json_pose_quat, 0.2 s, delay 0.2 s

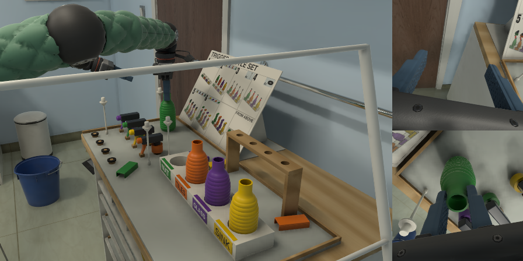R 795 237 139, 0 0 -100, -11 -99 0, 25. L 650 503 151, 91 11 -41, 12 -99 0, 78. Base. Camera 751 -969 498, 11 92 -38, 99 -12 0
{"right": {"position": [0.795, 0.237, 0.139], "rotation": [0.001, 0.998, -0.056, 0.002], "gripper": 0.025}, "left": {"position": [0.650, 0.503, 0.151], "rotation": [0.032, -0.837, -0.050, -0.544], "gripper": 0.078}, "base": [0.000, 0.000, 0.000]}

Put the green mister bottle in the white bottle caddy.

{"right": {"position": [0.797, 0.215, 0.212], "gripper": 0.000}, "left": {"position": [0.649, 0.503, 0.151], "rotation": [0.032, -0.837, -0.051, -0.543]}}
